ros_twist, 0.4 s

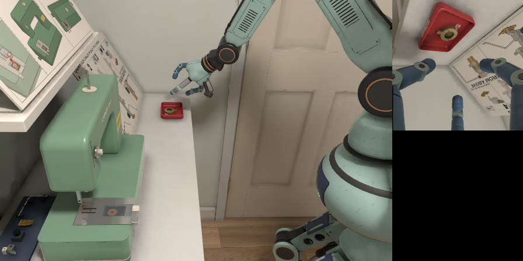R 570 -208 120, 70 -16 -69, 68 44 59, 70, tips 0 -43 147, 37 21 146, -37 21 146. Base. Camera 226 794 576, 22 -83 -52, -96 -29 5

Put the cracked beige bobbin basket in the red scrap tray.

twist: {linear: {x: -0.012, y: 0.006, z: 0.022}, angular: {x: 0.11, y: -0.23, z: 0.08}}
gripper: {position: 0.070}
thumb: {thumb_x: 0.000, thumb_y: 0.000, thumb_z: 0.000}
index: {index_x: 0.000, index_y: 0.000, index_z: 0.000}
middle: {middle_x: 0.000, middle_y: 0.000, middle_z: 0.000}
cmd_vel: {linear: {x: 0.000, y: 0.000}, angular: {z: 0.000}}
